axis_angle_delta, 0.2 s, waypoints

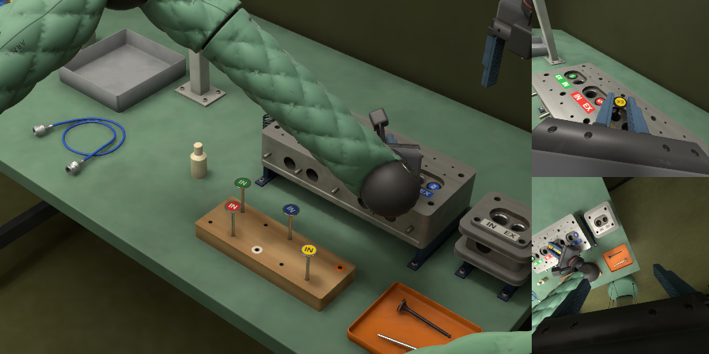R 870 -159 425, 0 0 -100, 0 -100 0, 110. L 941 140 148, 63 72 -29, 75 -66 -1, 23. Camera 31 -675 1040, 49 60 -63, 78 -62 2

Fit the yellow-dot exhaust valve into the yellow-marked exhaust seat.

right position: 0.0 0.0 0.0; rotation: -0.77 -0.64 0.05 0.1
left position: 0.0 0.0 -1.0; rotation: -0.71 0.70 0.01 3.1; gripper: 0.1
